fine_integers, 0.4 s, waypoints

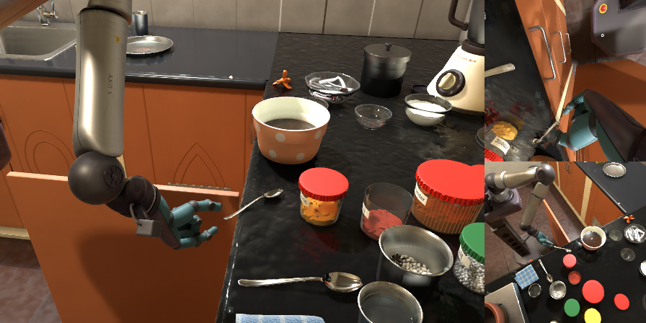R 210 -392 11, 65 -73 -21, -13 16 -98, 21, tips 15 23 124, 15 74 126, 6 43 74, -10 40 66, -22 39 60. Camera -329 -511 494, 83 10 -54, 13 -99 1
21024,-39194,1076,-7522,20018,-16172,2074,1465,2282,12439,1527,7376,12553,613,4335,7432,-998,3985,6618,-2151,3899,5977

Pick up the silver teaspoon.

20912,-39201,-163,-7040,18659,-17377,0,1653,4302,11898,1772,5043,12001,616,4332,7184,-998,4003,6380,-2056,3901,5742
